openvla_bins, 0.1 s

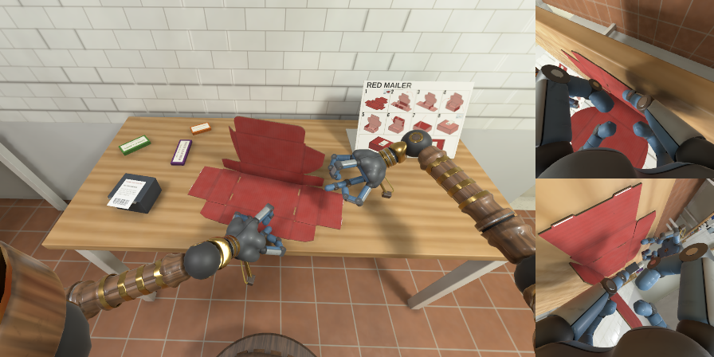R 206 27 807, -84 47 28, -49 -42 -77, 17, tips 0 -2 180, 35 0 132, 0 34 132, -34 0 132. L 1 161 793, 53 -9 84, -38 87 33, 22, tips 0 8 182, 34 0 132, 0 -34 132, -35 0 132. Base. Camera 729, 0 -65 -76

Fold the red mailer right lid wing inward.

128 128 128 128 128 128 20 128 128 128 128 128 128 128 128 128 128 128 128 113 126 130 128 130 131 48 128 127 127 128 128 128 128 128 128 128 128 128 128 128 128
